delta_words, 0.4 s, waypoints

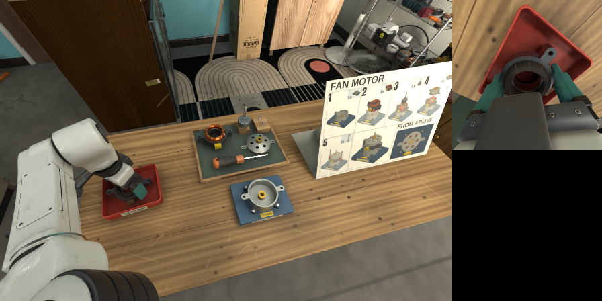R -284 541 238, 0 100 0, 90 0 -44, 84. Base. Head -12 56. Camera 576, 0 83 56, 100 0 0

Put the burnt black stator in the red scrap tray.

R down 3 away 1 tipaway 0 open 10 B500500500 E500500
